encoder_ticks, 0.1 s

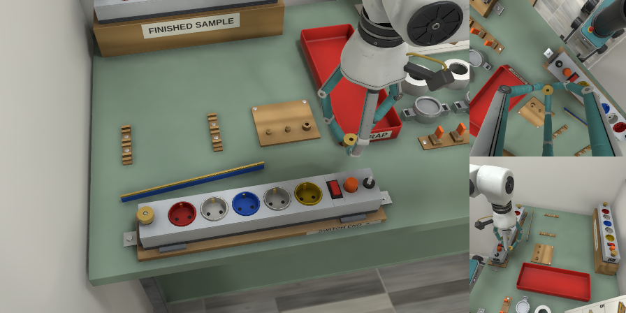R joints 124 46 -106 128 106 -82 -21, 499 -139 96, 0 0 -100, -15 99 0, 17, tips 0 -15 199, 13 8 199, -13 8 199. Torso joints 244. Camera 125 138 645, 58 -14 -80, -27 -96 -2
3457,2575,845,3502,3251,1110,1809,17,0,-15,199,13,8,199,-13,8,199,244

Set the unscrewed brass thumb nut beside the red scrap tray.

3446,2551,796,3473,3221,1154,2171,3,0,-2,195,-4,-3,192,4,-2,193,242
